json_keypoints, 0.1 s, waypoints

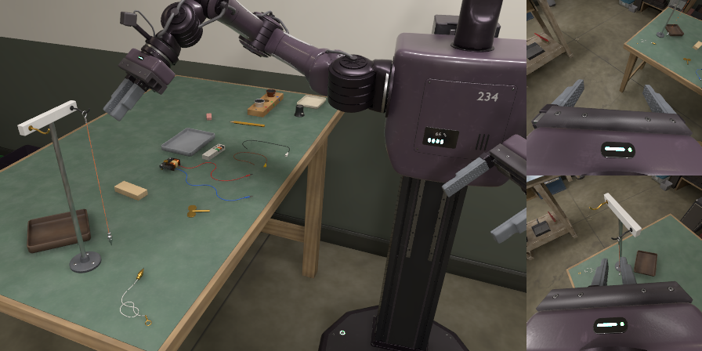R 338 -638 322, 63 -44 -64, -57 -82 0, 22. L 425 -6 272, 39 -72 -58, -88 -48 0, 110. Camera 1052 -152 658, -83 -23 -50, -27 96 0
{"right": {"points": [261.7, -585.5, 398.9, 349.6, -620.8, 322.3, 325.8, -655.2, 322.3]}, "left": {"points": [378.3, 80.4, 341.8, 368.1, -36.5, 272.1, 482.4, 25.5, 272.7]}}

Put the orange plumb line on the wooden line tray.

{"right": {"points": [269.5, -587.4, 398.8, 355.0, -627.9, 322.0, 329.2, -660.8, 322.0]}, "left": {"points": [378.1, 81.1, 341.4, 368.0, -35.9, 271.9, 482.2, 26.1, 272.5]}}
